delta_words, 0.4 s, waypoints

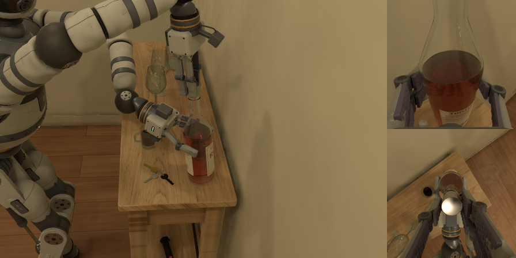R 27 471 802, 15 99 1, -46 8 -88, 31. L 58 643 802, 88 21 -43, -46 8 -89, 74. Camera 780, 4 60 80, 100 -6 0

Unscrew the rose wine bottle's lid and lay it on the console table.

R left 3 up 14 cw 1 close 15 L right 0 tipaway 0 close 16
